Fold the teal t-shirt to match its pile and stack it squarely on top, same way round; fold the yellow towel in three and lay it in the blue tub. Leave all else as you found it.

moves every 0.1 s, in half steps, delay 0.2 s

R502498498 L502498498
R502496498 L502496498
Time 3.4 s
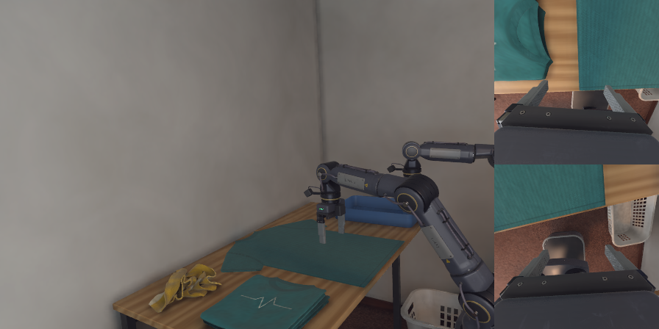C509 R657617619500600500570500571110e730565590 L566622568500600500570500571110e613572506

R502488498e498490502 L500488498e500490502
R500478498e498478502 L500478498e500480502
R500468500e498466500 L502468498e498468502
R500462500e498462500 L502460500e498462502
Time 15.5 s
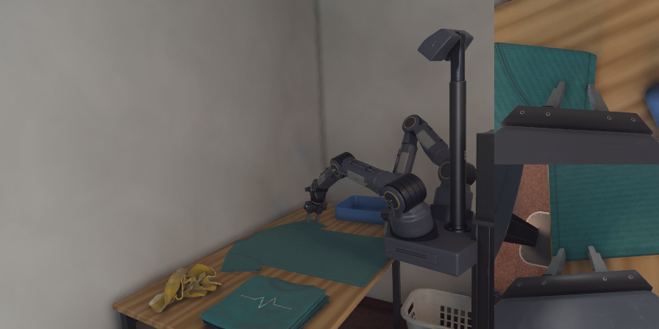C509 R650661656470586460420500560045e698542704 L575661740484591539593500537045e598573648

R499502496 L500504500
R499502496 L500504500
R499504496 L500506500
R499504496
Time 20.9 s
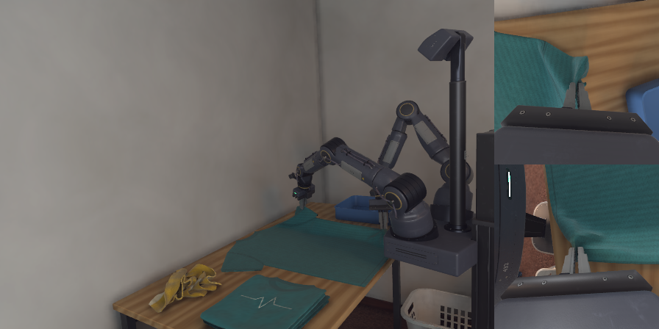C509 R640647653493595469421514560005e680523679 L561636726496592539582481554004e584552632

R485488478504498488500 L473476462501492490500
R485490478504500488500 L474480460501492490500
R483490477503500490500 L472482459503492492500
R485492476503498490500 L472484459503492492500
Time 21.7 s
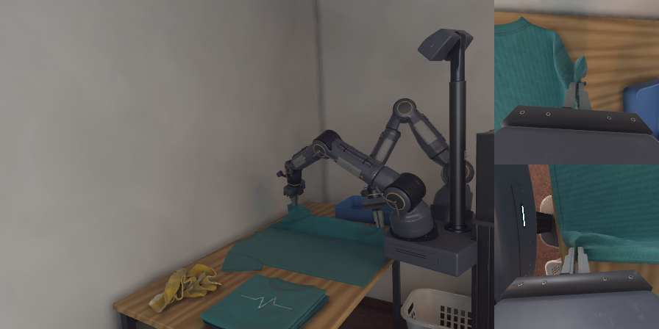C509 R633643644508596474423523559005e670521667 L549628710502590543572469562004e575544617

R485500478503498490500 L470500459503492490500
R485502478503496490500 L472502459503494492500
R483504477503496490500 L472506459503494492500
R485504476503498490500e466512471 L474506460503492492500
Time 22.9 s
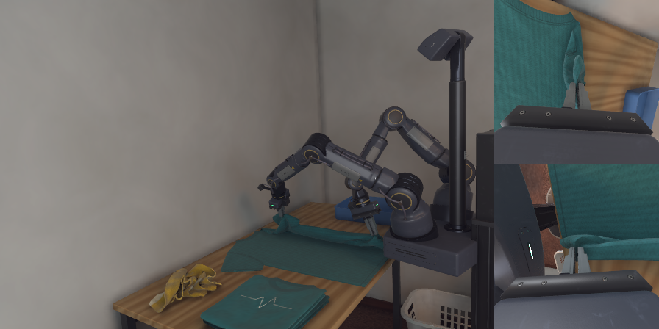C509 R623646630530594483425535557005e651530652 L530634686510586551556453569004e561547597

R490520482507498493500 L482534469505494493500
R490520484507496493500 L482534473505492493500
R492520487507496493500 L483538475507492493500
R494522489507496495500 L485540480507492493500
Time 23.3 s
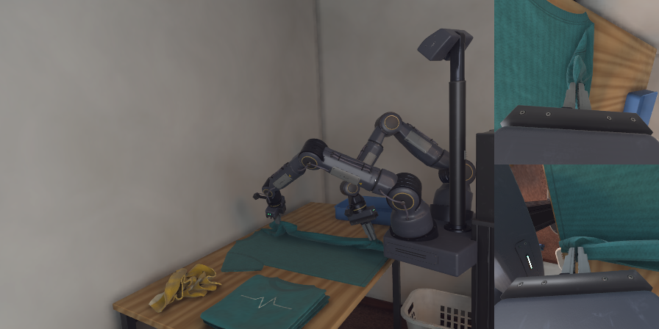C509 R620650626536592487426537557005e645535647 L526641680512583554550448569004e557552591

R496524489507496495500 L490544482507492493500
R497526492507496495500 L494544485507492493500
R497526493509496495500 L494544487507492493500
R499526496509496493500 L496546489507494493500
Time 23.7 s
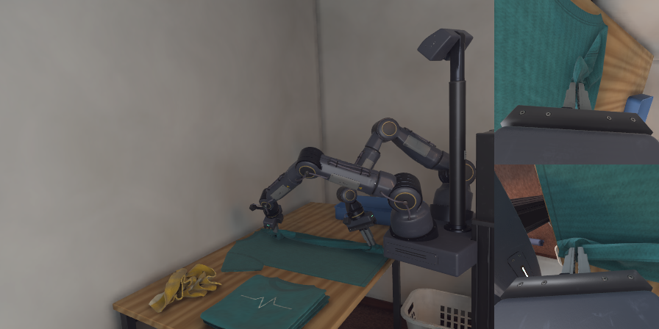C509 R618656624541591494426537556005e640540642 L522651675513579560542441569004e553560587

R500520498507496495500 L499538494505494495500
R502516500 L498526498503496496500
R504508499502500498500 L502512500502498498500
hold
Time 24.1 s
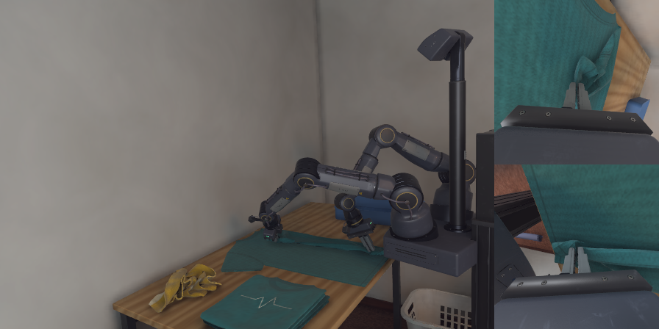C509 R617660623544590499426537556005e637545638 L521659674514576563537437568004e550568585

R502500498500500500500
hold
hold
hold
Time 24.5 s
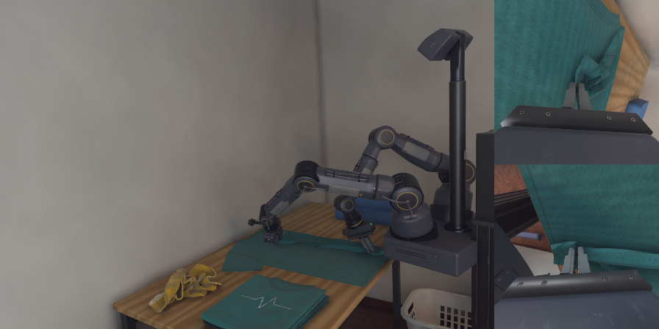C509 R617660623545589499426537556005e637545638 L521660674514576564536436568004e550569585

L504498501
hold
L504498503
hold
L504498501
hold
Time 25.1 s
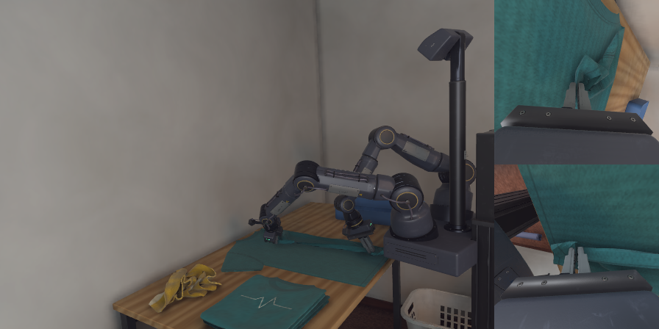C509 R617660623545589499426537556005e637545638 L522660674514576564536436568004e550569585

R504498501
R508494503
R511490508
R512484512
R514482514
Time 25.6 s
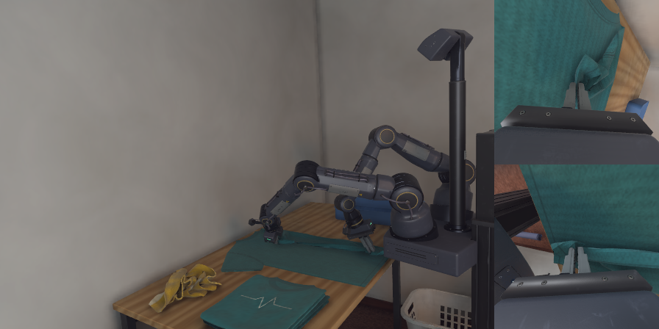C509 R618660624545590499426537556005e638544638 L522660674514576564536436568004e550568585

R514482514
R516484514
R518488517
R516500516500498500500
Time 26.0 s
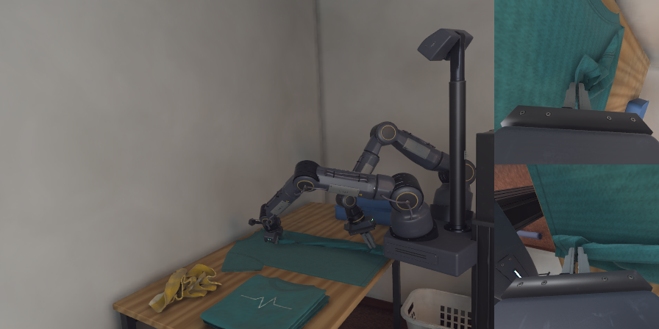C509 R621656627545590499426537556005e640541641 L522660674514576564536436568004e550568585

R512512512
R509518505
R506516503
R504512501
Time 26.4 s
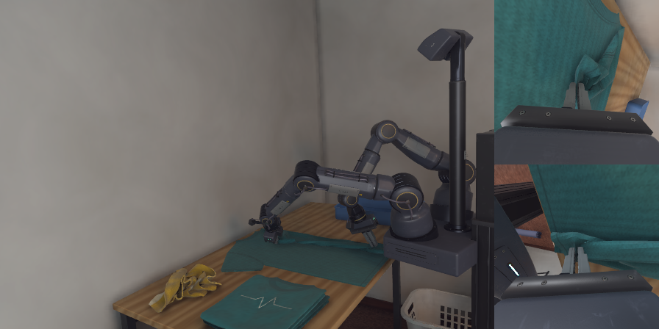C509 R623658630545590499426537556005e640541642 L522660674514576564536436568004e550568585

hold
hold
hold
hold
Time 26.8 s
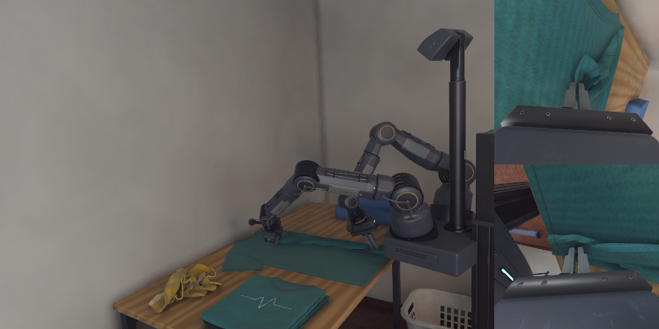C509 R623660630545590499426537556005e639542642 L522660674514576564536436568004e550568585

hold
R504500501
hold
hold
R504498501
hold
R502500500500500500509 L502498500500500500510
R502500500
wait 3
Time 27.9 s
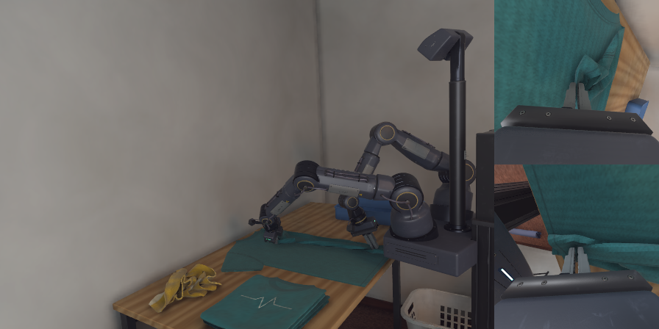C509 R623660630545589499426537556014e640542642 L522660674514576564536436568014e550568585

hold
R502498500500500500508 L502500498500500500508
hold
R502500500500500500508 L501504496498500500509
hold
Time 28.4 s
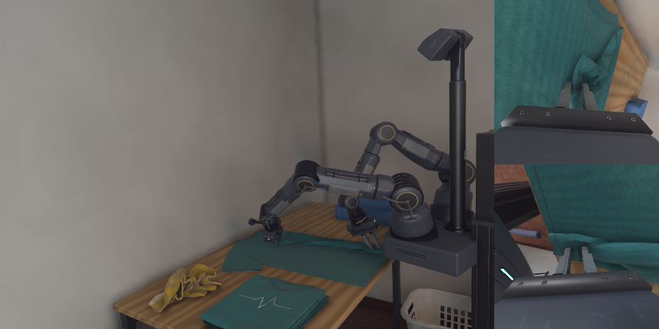C509 R623659630545589499426538556022e640542642 L522659674514575564536436568021e550568585

L501508496
hold
hold
hold
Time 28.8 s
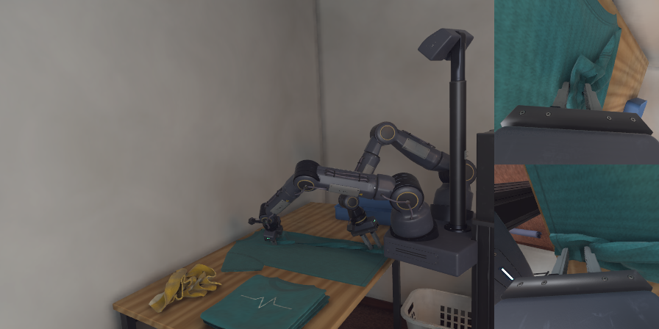C509 R623659630545589499426538556030e639542642 L522659674515575564535436568029e550568585

hold
R491496491500500502515 L492506485500500502516
R481490481500502502500 L482500473
R479472481500504502500 L475486462497500504500
R481456489499508504500 L478472460495500505500
R488456500499518508500e524468503 L487470466491500509500
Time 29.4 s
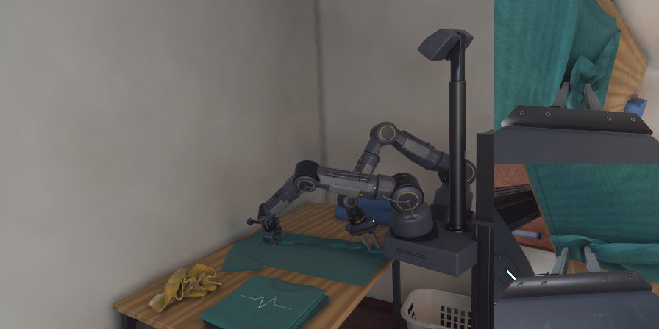C509 R620657627544590499426537557034e640541641 L519658670514576564536436568044e550567582

R495466505501528510500e525468508 L497468479486498510500
R497468510502532512500 L502466484484498512500
R496464514502532512500 L507460483484498512500
R496458516502532512500 L509452479484498512500
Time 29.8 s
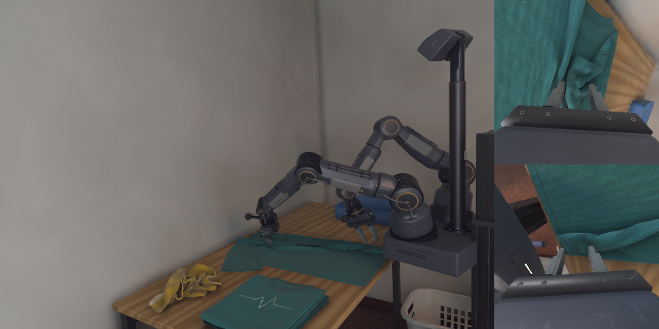C509 R618648628536593491437531571045e645534643 L517651665507582556540446574045e553558582

R495454519502532512500 L511446479484498514500
R495448523502532512500 L513438478484500514500
R494444527502532512500 L516432476484500512500e540436502
R494440529502532512500 L516426474484498512500
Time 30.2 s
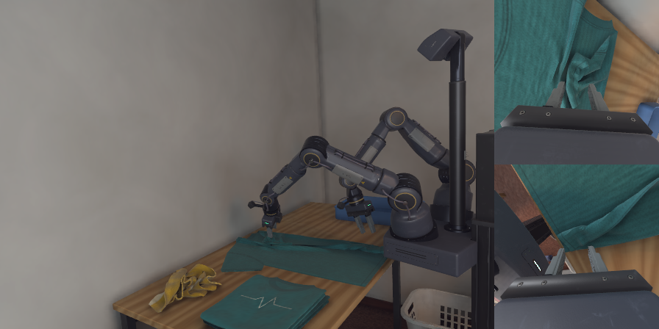C509 R616640632526596486450526582045e654526646 L519641661500588548543457579045e560543584

R495440532502530512500 L516428474484498512500
R495436534502530512500 L518424474484498512500
R495436534503530510500 L520424475484500510500
R497438532501528510500 L520424477484500510500
